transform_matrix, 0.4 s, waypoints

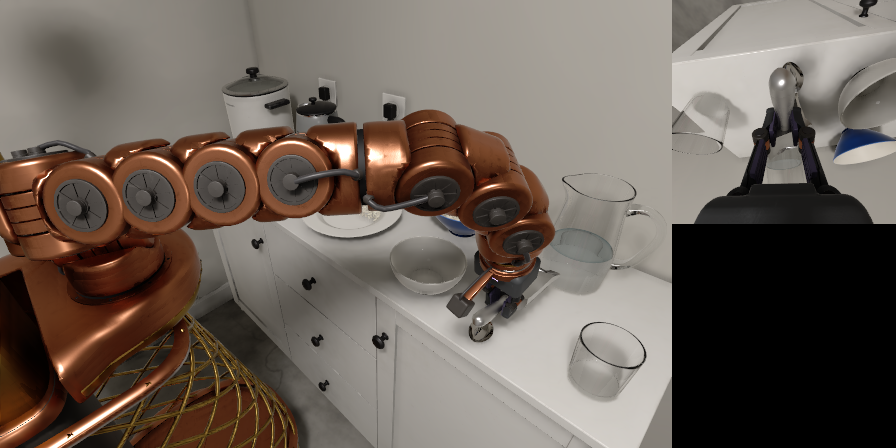R 473 -524 101, 32 6 -95, 6 99 8, 17. Camera 12 -690 570, 52 64 -57, 74 -67 -7
matrix: -0.946 0.061 0.320 0.473 0.085 0.995 0.060 -0.524 -0.314 0.084 -0.946 0.101; gripper: 0.017

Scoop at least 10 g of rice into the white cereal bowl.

matrix: -0.949 0.079 0.306 0.472 0.089 0.996 0.019 -0.501 -0.304 0.046 -0.952 0.117; gripper: 0.000
